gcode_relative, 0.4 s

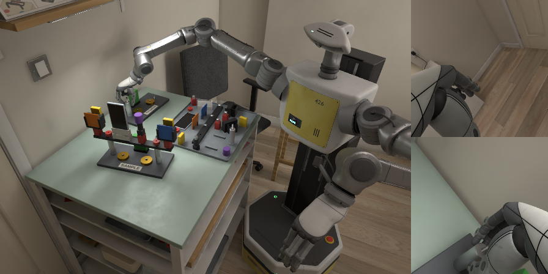R 555 -740 97, -1 0 -100, 75 -66 -1, 25, tips 15 30 134, 26 71 136, 7 71 136, -10 43 71. L 604 338 233, 0 0 -100, -100 0 0, 104, tips 9 10 133, 25 -112 135, 6 -113 135, -11 -113 131. Base. Camera 1037 517 872, -49 -63 -61, -79 62 0

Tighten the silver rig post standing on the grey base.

T1 G91 G1 X-0.2 Y-0.7 Z0.8 A-0.4 B-0.2 C6.6 S2.7
T1 M100 (thumb) 2.2 28.3 -11.1
T1 M100 (index) -2.4 -14.6 -5.2
T1 M100 (middle) -0.9 -12.2 -5.7
T1 M100 (ring) 0.0 0.0 -3.1
T2 G91 G1 X0.0 Y-0.4 Z0.1
